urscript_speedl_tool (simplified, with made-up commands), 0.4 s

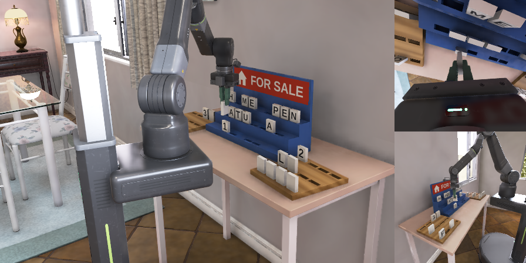R 93 455 1673, -1 100 0, 81 1 -59, 11. Base. Camera 1391, -2 33 94, 100 5 0

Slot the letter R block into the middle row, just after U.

speedl(in_tool([-0.047, 0.209, 0.000, 0.00, 0.00, -1.88]), a=5)
rq_move(255)
set_base([0.000, 0.000, 0.000])
